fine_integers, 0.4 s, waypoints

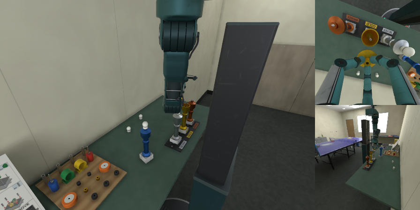R 218 -377 296, -1 0 -100, 22 98 0, 14, tips 0 -15 151, 13 7 151, -14 8 151. Base. Camera -135 461 697, 47 -75 -47, -85 -53 1
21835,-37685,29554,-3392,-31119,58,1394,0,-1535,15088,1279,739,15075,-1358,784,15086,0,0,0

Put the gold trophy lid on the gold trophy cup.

19515,-37603,30033,-3687,-31155,56,23,0,-354,14493,-208,-154,14180,217,-102,14108,-2,0,0
